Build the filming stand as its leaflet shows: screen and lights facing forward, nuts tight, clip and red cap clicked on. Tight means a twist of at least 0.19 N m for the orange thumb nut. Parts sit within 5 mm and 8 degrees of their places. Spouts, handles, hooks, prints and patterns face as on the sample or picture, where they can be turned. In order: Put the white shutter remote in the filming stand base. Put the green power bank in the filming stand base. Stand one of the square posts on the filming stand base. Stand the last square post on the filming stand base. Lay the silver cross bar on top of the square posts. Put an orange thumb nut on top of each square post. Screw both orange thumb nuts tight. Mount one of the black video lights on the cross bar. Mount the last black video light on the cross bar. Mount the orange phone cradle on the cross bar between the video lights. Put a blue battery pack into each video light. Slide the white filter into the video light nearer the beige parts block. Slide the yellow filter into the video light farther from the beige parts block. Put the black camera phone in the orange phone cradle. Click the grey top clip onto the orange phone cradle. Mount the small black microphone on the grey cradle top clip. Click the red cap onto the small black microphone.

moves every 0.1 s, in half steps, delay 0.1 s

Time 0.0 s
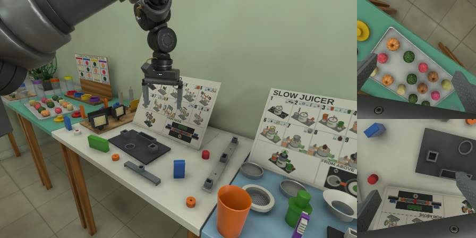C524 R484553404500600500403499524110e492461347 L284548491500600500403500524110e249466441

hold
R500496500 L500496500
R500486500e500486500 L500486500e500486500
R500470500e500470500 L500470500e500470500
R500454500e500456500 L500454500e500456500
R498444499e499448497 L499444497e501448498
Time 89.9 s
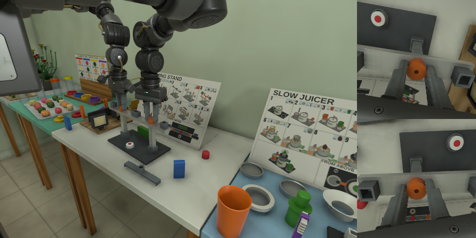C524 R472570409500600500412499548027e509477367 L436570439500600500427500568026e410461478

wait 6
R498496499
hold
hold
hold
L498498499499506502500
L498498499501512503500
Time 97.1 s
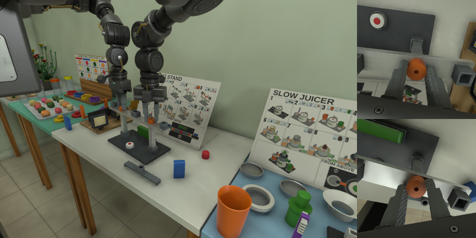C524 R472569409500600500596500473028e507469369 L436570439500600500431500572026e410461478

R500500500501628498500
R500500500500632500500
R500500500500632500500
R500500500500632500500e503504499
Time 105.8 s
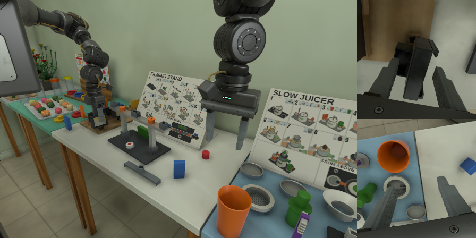C524 R524552342500600500414500551060e528458286 L401591454500600500571500430050e371488497

hold
hold
hold
hold
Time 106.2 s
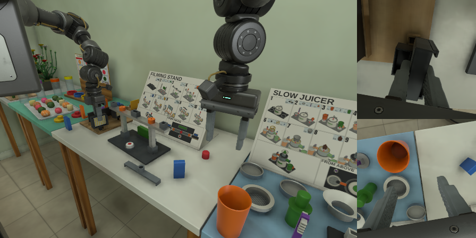C524 R524552342500600500414500551060e528458286 L401591454501600500571500430020e371488497

L500500500500500500495
hold
hold
hold
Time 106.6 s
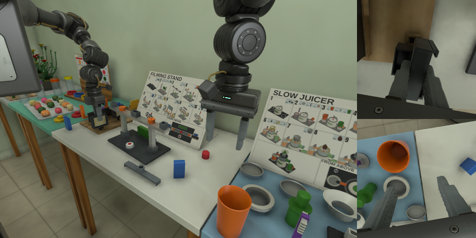C524 R524552342500600500414500551060e528458286 L401591454501600500571500430020e371488497

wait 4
L500502500
hold
hold
L500482500
L500462500
L503440499
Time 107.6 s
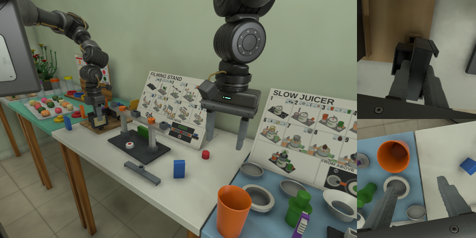C524 R524552342500600500414500551060e528459286 L401590454500600500571500430020e371488497

L503426499501502503500e509440504
L509406495501510503500e518422500
L518392491500520500500e521408494
L532384485500530500500e528400489
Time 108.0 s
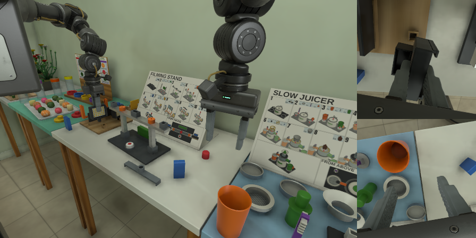C524 R524552342500600500414500551060e528458286 L402576454500600500570500428020e372477497

L541388480499534502500e536400482
L554394475499538502500e544404475
L564404469500540500500
L573418464500542500500
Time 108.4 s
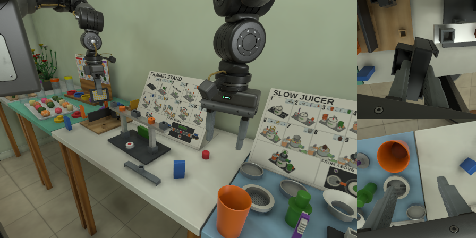C524 R524552342500600500414500551060e528458286 L409555451500600500553500415020e378458494

L578428463500544500500
L581440462500544500500
L582450460500542500500
L584460456500542500500e568464451
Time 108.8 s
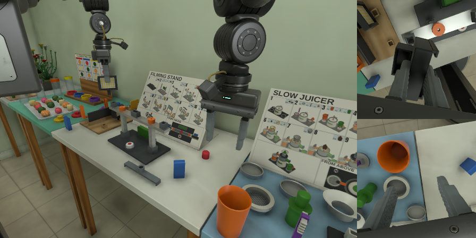C524 R524552342500600500414500551060e528458286 L424540444500600501526501404020e389445486

L585468455500542500500e567468450
L586474451498544499500
L588482447498542499500
L589488446501542498500
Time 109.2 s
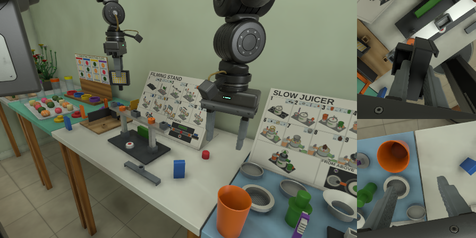C524 R524552342500600500414500551060e528458286 L440533435500600500498500400020e403439476

L589494441501542498500
L589500437500544500500
L591508433500542500500e574504421
L591516427501542498500e574510412
